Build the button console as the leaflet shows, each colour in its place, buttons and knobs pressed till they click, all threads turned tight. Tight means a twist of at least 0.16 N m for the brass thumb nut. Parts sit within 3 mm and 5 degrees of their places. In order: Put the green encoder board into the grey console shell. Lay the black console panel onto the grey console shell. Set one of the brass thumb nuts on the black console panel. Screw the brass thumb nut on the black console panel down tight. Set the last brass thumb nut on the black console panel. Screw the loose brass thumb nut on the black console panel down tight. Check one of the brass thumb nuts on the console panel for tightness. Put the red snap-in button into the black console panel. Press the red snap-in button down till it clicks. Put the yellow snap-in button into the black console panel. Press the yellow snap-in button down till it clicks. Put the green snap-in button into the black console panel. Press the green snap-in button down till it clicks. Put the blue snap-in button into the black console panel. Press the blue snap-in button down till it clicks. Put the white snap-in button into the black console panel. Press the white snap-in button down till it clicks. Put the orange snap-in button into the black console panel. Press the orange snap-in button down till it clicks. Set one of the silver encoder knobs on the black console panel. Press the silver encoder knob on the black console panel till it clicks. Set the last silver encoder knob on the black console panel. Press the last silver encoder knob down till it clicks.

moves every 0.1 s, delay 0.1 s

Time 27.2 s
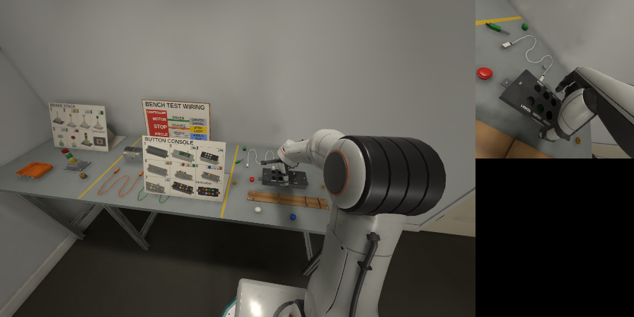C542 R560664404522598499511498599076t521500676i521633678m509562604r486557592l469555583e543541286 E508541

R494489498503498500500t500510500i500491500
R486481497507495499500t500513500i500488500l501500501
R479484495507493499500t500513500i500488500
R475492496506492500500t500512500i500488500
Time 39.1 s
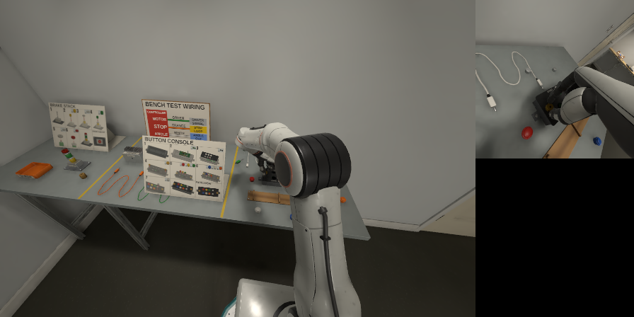C542 R535662407501600500592499538002t513549677i532581679m510563598r486559587l469558579e529549300 E508541

Rt511509497i495490496
Rt510510497i496490496
Ri498490497r500500501
Rt503497500i498503500
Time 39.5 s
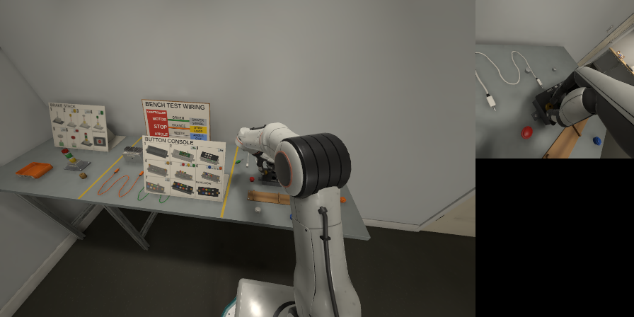C542 R535662407501600500592499538006t520546677i523583678m510563598r486559587l469558579e529549300 E508541

Rt502494500i499506500
Rt500495500i501505500
Rt493498500i507502500
Rt487503500i513497500
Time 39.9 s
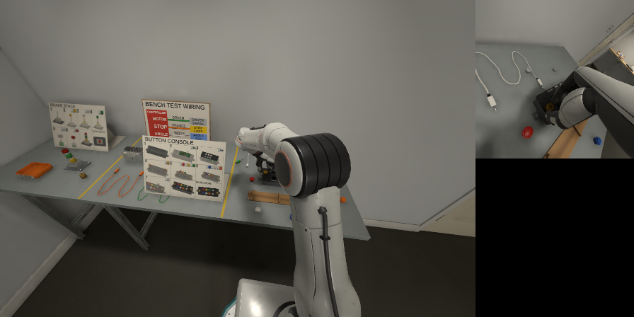C542 R535662407501600500592500538014t522541677i523588678m510563598r486559588l469558579e529550300 E508541

Rt484507500i514493500
Rt489508500i509492500
Rt498509500i502492499
Rt506511499i496490498
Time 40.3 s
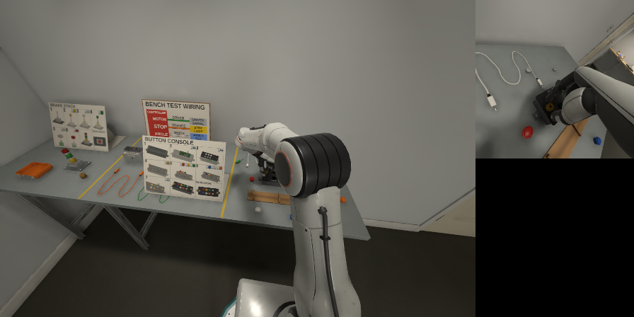C542 R535662407500600500592499538003t505548677i539581678m510563598r486559588l469558579e529549300 E508541

Rt509512499i494488497
Rt509506500i495491498
Ri496492497
Rt510505499i495493497
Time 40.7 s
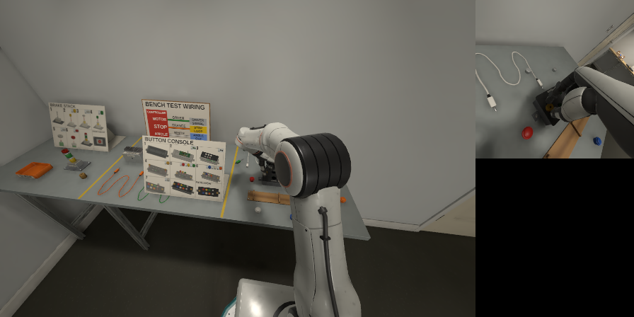C542 R535662407501600500592499538000t509552678i536578679m510563598r486559588l469558579e529549300 E508541

Rt510505498i494493496
Rt511505498i493492496
Rt512507497i494491496
Rt511508497i494491496
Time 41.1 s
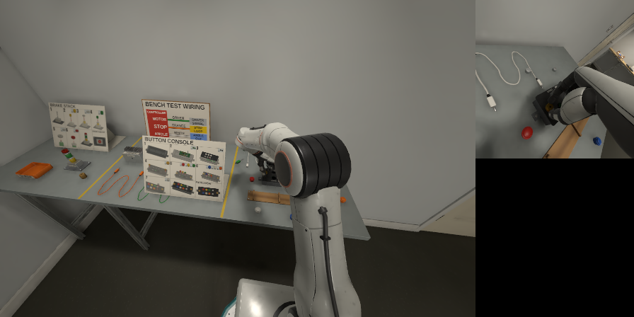C542 R535662407501600500592499538003t514548677i530582679m510563598r486559588l469558579e529549300 E508541

Rt511509497i496490496
Ri497490496
Rt504498500i498502500
Rt503495500i499505500
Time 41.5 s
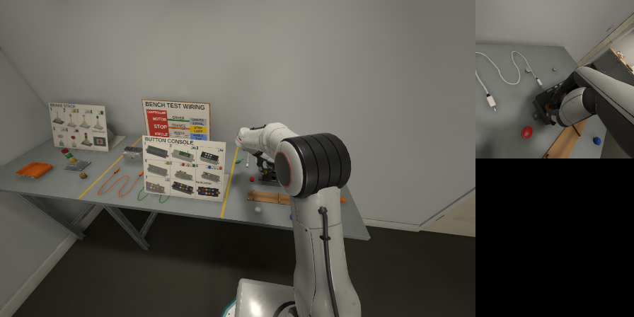C542 R535662407501600500592499538006t521546677i523583678m510563598r486559588l469558579e529549300 E508541

Rt501495500i500505500
Rt496497500i504503500
Rt489501500i511499500
Rt485506500i515495500
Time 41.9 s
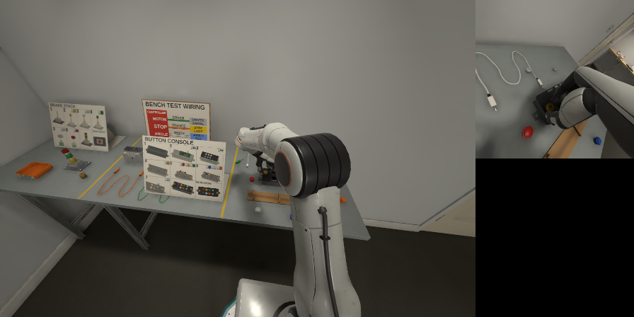C542 R535662407500600500592499538014t520541677i525588678m510563598r486559588l469558579e529550300 E508541

Rt486508500i512493500
Rt494509500i505492500
Rt503510499i498490498
Rt509511499i494488497
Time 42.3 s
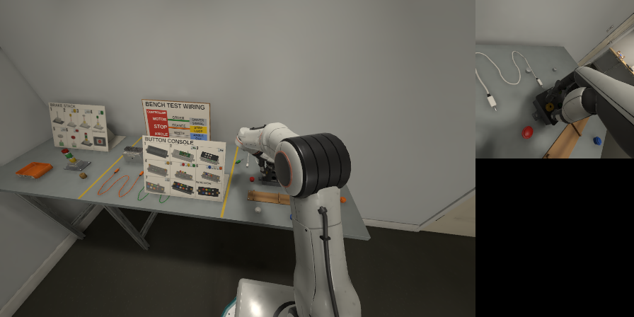C542 R535662407500600500592499538000t505550677i539580678m510563598r486559588l469558579e529550300 E508541

Rt510507500
Rt509505500i495492498
Rt509505499i495493497
Rt510505498i494493496
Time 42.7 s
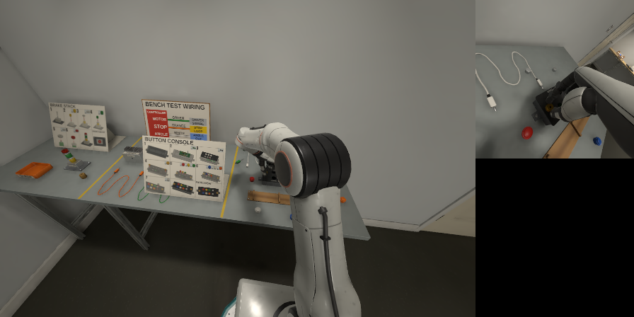C542 R535662407501600500592499538000t509552678i536579679m510563598r486559588l469558579e529549300 E508541

Rt511505498i494492496
Rt511506497i494492496
Rt511507497i494491496
Rt511509497i495490496
